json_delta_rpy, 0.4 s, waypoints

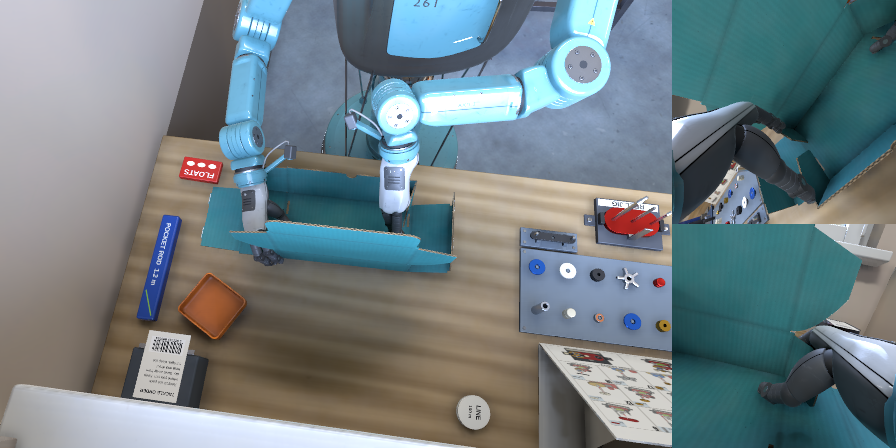R 485 -350 19, 46 41 -79, 87 -39 31, 45, tips 26 19 124, 20 79 125, 4 79 125. L 459 -117 111, -7 30 -95, -96 23 14, 96, tips 16 9 124, 22 -102 125, 12 -100 126. Base. Camera 785 -274 969, -33 4 -94, 11 99 0

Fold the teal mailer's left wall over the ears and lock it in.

{"right": {"position": {"x": -1.2, "y": 0.1, "z": -15.6}, "rotation": {"roll": -2.6, "pitch": -0.7, "yaw": 1.0}, "grip": 0.53, "thumb": {"thumb_x": -10.8, "thumb_y": -6.8, "thumb_z": 0.4}, "index": {"index_x": 0.2, "index_y": -1.0, "index_z": 0.0}, "middle": {"middle_x": 0.0, "middle_y": -0.2, "middle_z": 0.0}}, "left": {"position": {"x": -9.5, "y": 48.1, "z": 34.2}, "rotation": {"roll": -9.0, "pitch": 0.0, "yaw": 3.6}, "thumb": {"thumb_x": -0.1, "thumb_y": 0.1, "thumb_z": 0.1}, "index": {"index_x": -1.3, "index_y": -0.8, "index_z": -1.1}, "middle": {"middle_x": -5.2, "middle_y": -2.9, "middle_z": -1.0}}, "base": {"forward": 0.0, "left": 0.1, "turn_left": 0.0}}
